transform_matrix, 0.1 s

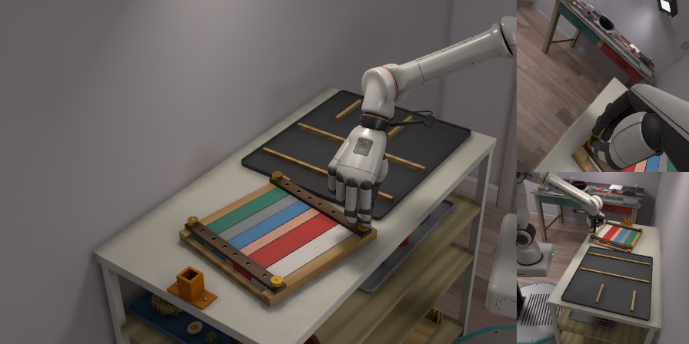R 470 162 79, 1 3 -100, 13 99 3, 9, tips 22 52 176, 34 81 178, 9 82 178, -14 57 93, -30 55 84. Base. Camera 140 1529 1132, 33 -77 -55, -93 -36 -4
matrix: -0.991 0.131 0.011 0.470 0.131 0.991 0.031 0.162 -0.006 0.032 -0.999 0.079; gripper: 0.009; thumb: 0.022 0.052 0.176; index: 0.034 0.081 0.178; middle: 0.009 0.082 0.178; ring: -0.014 0.057 0.093; little: -0.030 0.055 0.084
base: 0.000 0.000 0.000

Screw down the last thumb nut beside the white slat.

matrix: -0.982 -0.190 -0.018 0.471 -0.190 0.981 0.030 0.160 0.012 0.033 -0.999 0.077; little: -0.030 0.055 0.085
